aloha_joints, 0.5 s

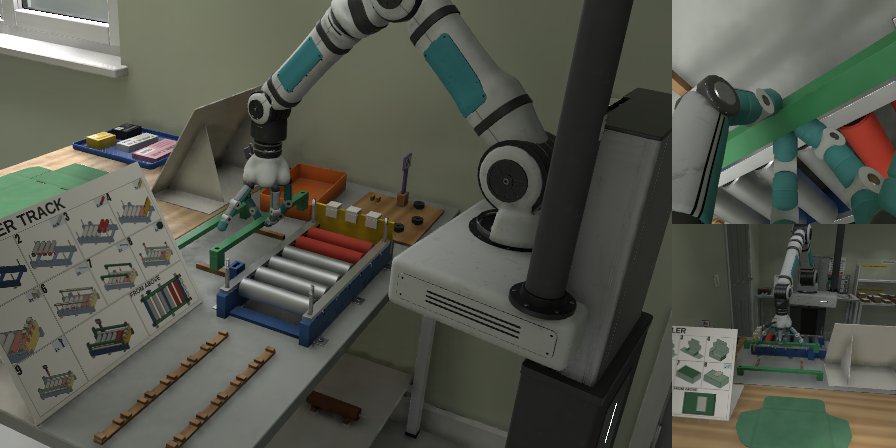R joints 4 40 96 0 43 165, 625 -39 101, 0 0 -100, -98 -17 0, 14, tips 0 -16 145, 111 -36 130, 8 13 145, -8 13 145, -112 -36 129. Torso joints 692. Base. Camera -289 1046 756, 51 -75 -42, -81 -58 7
[0.073, 0.706, 1.682, 0.008, 0.748, 2.887, 0.09, 0.000, -0.016, 0.145, 0.111, -0.036, 0.130, 0.008, 0.013, 0.145, -0.008, 0.013, 0.145, -0.112, -0.036, 0.129, 0.692, 0.000, 0.000, 0.000]

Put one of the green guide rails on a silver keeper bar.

[0.028, 0.481, 1.830, 0.008, 0.829, 2.933, 0.00, 0.000, 0.012, 0.125, 0.111, -0.036, 0.130, -0.003, -0.011, 0.127, 0.002, -0.009, 0.129, -0.112, -0.037, 0.129, 0.692, 0.000, 0.000, 0.000]
